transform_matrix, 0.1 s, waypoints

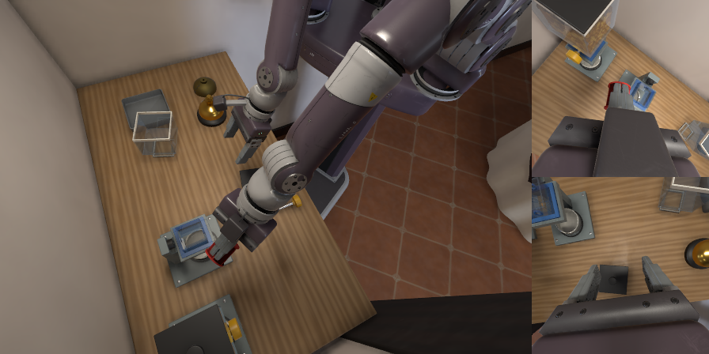R 436 -110 184, 36 -20 -91, -45 -89 2, 74. L 657 48 240, 61 -13 -78, -6 -99 12, 1. Base. Camera 703 151 757, -39 -23 -89, -62 78 7
right matrix: 0.816 -0.451 0.362 0.436 -0.404 -0.892 -0.200 -0.110 0.414 0.017 -0.910 0.184; gripper: 0.074
left matrix: 0.794 -0.055 0.606 0.657 0.030 -0.991 -0.129 0.048 0.608 0.121 -0.785 0.240; gripper: 0.001
base: 0.000 0.000 0.000

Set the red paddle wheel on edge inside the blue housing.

right matrix: 0.816 -0.451 0.363 0.436 -0.404 -0.892 -0.201 -0.109 0.414 0.017 -0.910 0.184
left matrix: 0.749 -0.187 0.635 0.663 -0.080 -0.978 -0.194 0.020 0.658 0.095 -0.747 0.255; gripper: 0.003
